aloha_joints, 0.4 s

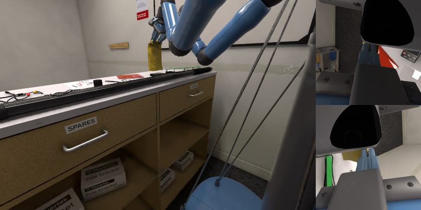R joints 11 42 111 27 -111 -89, 666 -236 1127, 65 30 -69, 73 1 69, 3. L joints -38 54 85 -16 -95 -64, 664 -172 1130, 68 -20 -71, -72 0 -69, 3. Torso joints 598. Camera -40 567 1041, 64 -69 -34, -74 -67 -2
[-0.670, 0.935, 1.478, -0.271, -1.664, -1.110, 0.03, 0.198, 0.733, 1.930, 0.473, -1.929, -1.560, 0.04, 0.598]

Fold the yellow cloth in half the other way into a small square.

[-0.610, 0.964, 1.225, -0.191, -1.525, -1.083, 0.00, 0.176, 0.726, 1.704, 0.414, -1.798, -1.628, 0.00, 0.598]
